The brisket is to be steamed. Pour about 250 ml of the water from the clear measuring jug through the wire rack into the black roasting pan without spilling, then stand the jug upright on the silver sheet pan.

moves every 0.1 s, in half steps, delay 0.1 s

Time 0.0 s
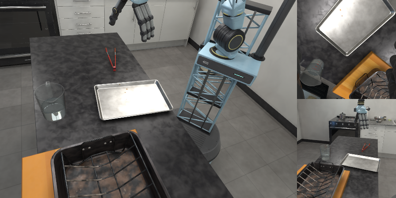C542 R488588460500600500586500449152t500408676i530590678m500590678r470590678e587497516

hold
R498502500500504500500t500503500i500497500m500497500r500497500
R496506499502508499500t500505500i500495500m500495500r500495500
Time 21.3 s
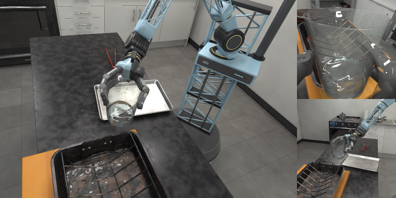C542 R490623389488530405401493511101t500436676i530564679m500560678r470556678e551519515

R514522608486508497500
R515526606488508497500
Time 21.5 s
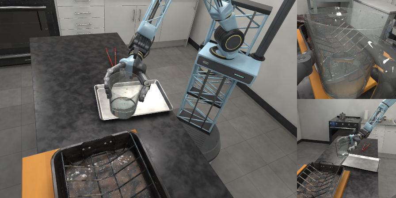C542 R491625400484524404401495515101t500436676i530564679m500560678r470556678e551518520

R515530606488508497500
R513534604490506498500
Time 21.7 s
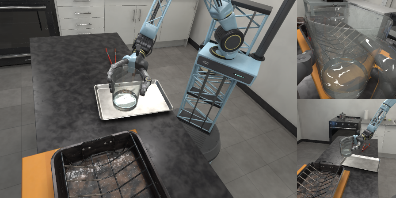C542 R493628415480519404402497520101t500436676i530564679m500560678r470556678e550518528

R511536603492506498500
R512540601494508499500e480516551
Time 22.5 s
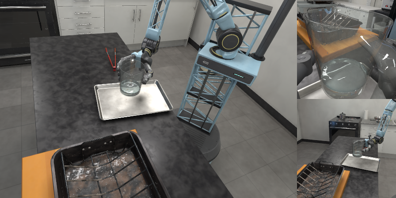C542 R497646454470515406405499530101t500436676i530564679m500560678r470556678e542526545

R503588531500502498500e440584548
R501578515
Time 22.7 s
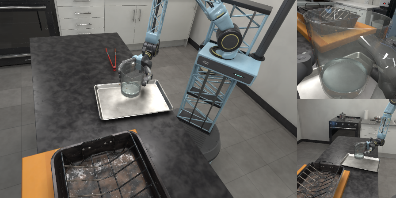C542 R497656461469515406405499532101t500436676i530564679m500560678r470556678e536533550

R501560504500500500500
R502540499
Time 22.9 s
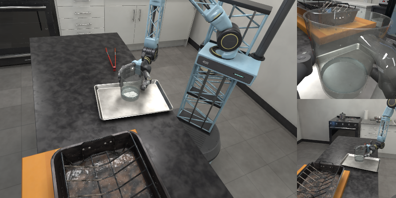C542 R497666463468515406405500532101t500436676i530564679m500560678r470556678e528544553

R502526500
R502514500
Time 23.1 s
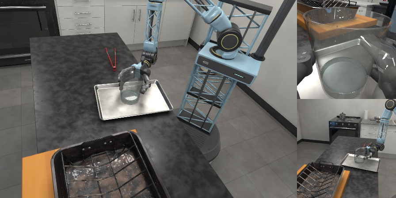C542 R497669463468514406405499532101t500436676i530564679m500560678r470556678e526546553

hold
hold
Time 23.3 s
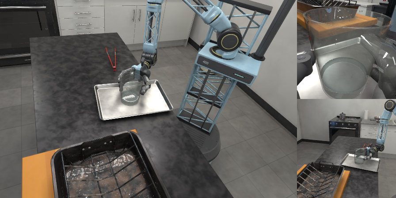C542 R497670463468514406405499532101t500436676i530564679m500560678r470556678e525548553

Rt500523499i500494500m500485500r500486500
R500506500t500511500i500497500m500493500r500493500
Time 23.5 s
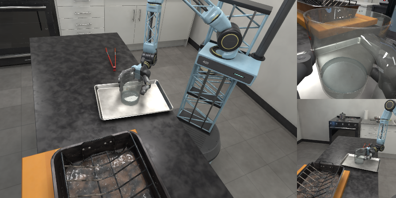C542 R497670463468514406405499532101t500436676i530564679m500560678r470556678e525548553

Rt500499500i500501500m500500501r500500501
Rm500501500r500501500
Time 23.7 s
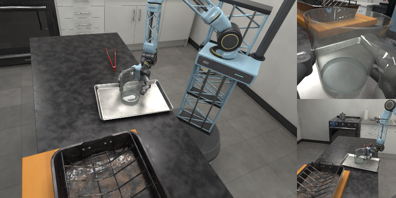C542 R497670463468514406405499532102t500435676i530564679m500560678r470557678e525548553

Ri500501500m500501500
Rt500499500i500501500m500501500r500501500
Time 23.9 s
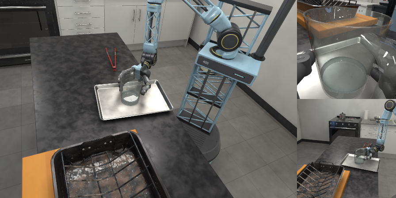C542 R497671463468514406405499532104t500434676i530565679m500561678r470558678e525548553

Ri500502500m500502500r500502500
Rt500494500i500506500m500505500r500506500
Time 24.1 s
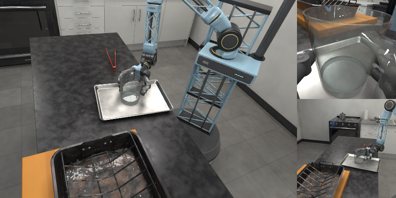C542 R497671463468514406405499532105t500434676i530566679m500562678r470558678e525548553

Rt500492500i500510500m500508500r500512500
Rt500492500i500511500m500509500r500513500
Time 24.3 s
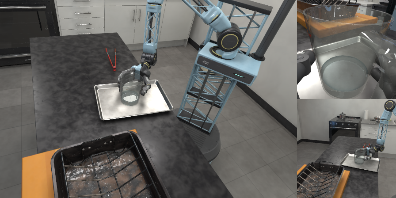C542 R497671463468514406405499532110t500431676i530569679m500564678r470562678e525548553

Ri500507500
Ri500502499
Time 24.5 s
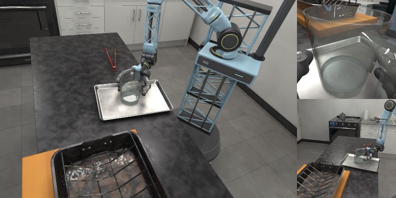C542 R497671463468514406405499532118t500427676i530575679m500569678r470569678e525548553

Rt500501500i500497499m500500499r500499500
R503494507t500498500i500501499m500503500r500502500
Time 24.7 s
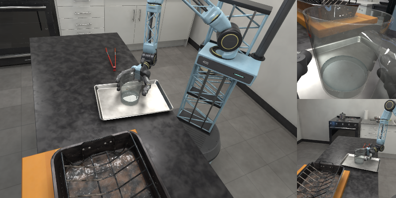C542 R497671463468514406405499532123t500426676i530577679m500572678r470572678e525548553

R505484515t500494500i500506500m500506500r500506500
R510470529t500490500i500510500m500510500r500509500
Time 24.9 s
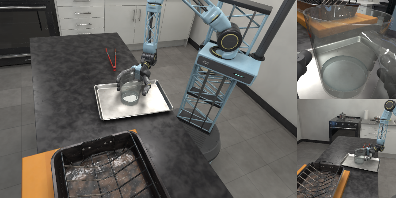C542 R497670464468514406405500532124t500425676i530576678m500573678r470573678e527546554

R515456540m500510500r500511500
R519444552t500490500i500506500m500508500r500508500
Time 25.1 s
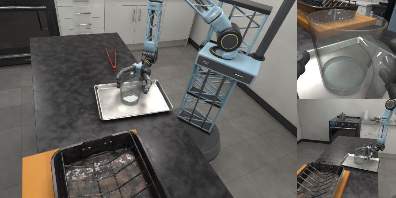C542 R499667467468515406405499532137t500419676i530583678m500579678r470579678e530542556

R521438558t500491500i500506500m500509500r500506500
R521436560r500506500
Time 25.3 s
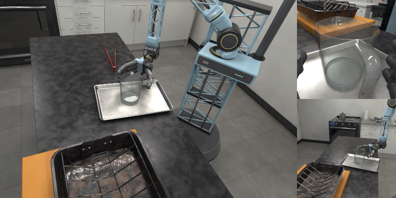C542 R501660473468515406405499532148t500414676i530587678m500585678r470585678e536535559

R520438558t500495500m500504500
R516450547r500503500
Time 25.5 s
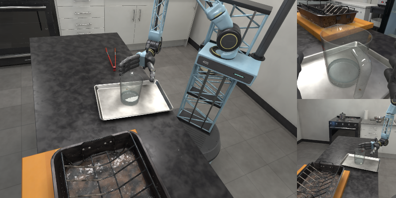C542 R502655478468515407405499533152t500410676i530590678m500589678r470587678e540531560

R511464533
R506480518
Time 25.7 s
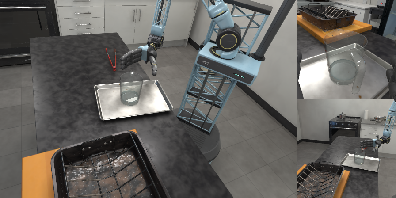C542 R504648484468515407405499532152t500407676i530591678m500591678r470591678e547524562

R503492507
hold
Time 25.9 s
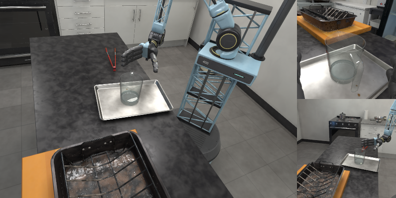C542 R505647486468515406405500532152t500407676i530590678m500591678r470591678e548523562

hold
hold
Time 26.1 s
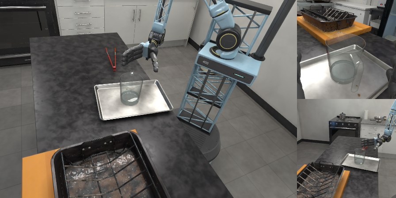C542 R505647486468515406405499532152t500407676i530590678m500591678r470591678e548523562

hold
hold
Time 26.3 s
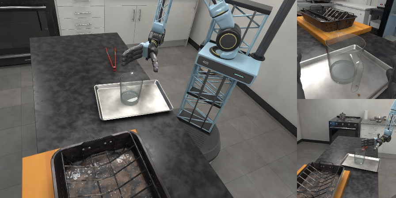C542 R505647486468514406405500532152t500407676i530590678m500591678r470591678e548523562

hold
hold
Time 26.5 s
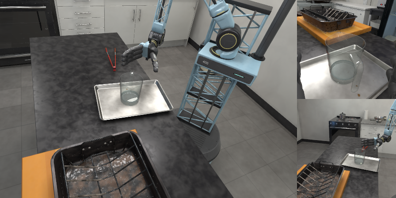C542 R505647486468514406405500532152t500407676i530590678m500591678r470591678e548523562

hold
hold
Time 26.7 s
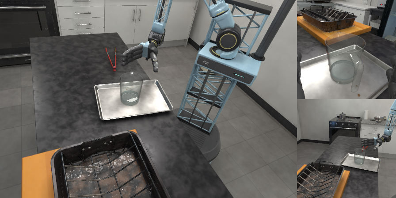C542 R505647486468514406405500532152t500407676i530590678m500591678r470591678e548523562

hold
hold
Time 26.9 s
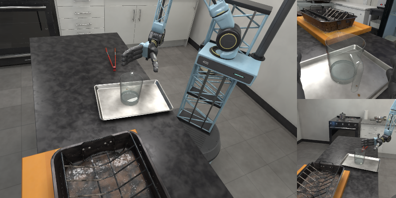C542 R505647486468514406405500532152t500407676i530590678m500591678r470591678e548523562

hold
hold
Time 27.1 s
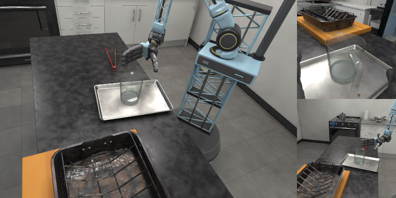C542 R505647486468514406405500532152t500407676i530590678m500591678r470591678e548523562

hold
hold
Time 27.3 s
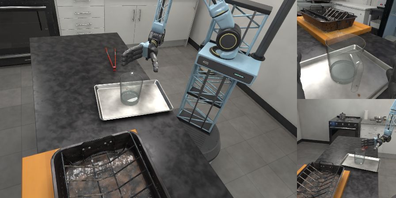C542 R505647486468514406405500532152t500407676i530590678m500591678r470591678e548523562

hold
hold
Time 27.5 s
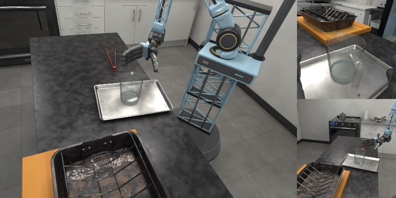C542 R505647486468514406405500532152t500407676i530590678m500591678r470591678e548523562

hold
hold
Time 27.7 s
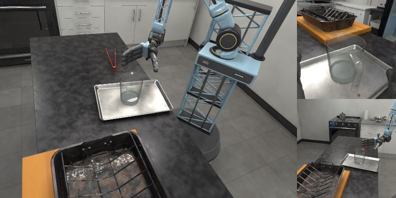C542 R505647486468514406405500532152t500407676i530590678m500591678r470591678e548523562

hold
hold
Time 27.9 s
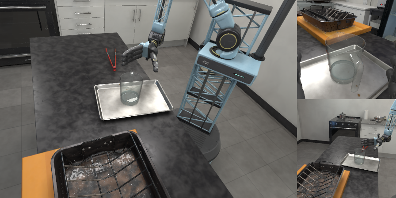C542 R505647486468514406405500532152t500407676i530590678m500591678r470591678e548523562

hold
hold
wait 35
done
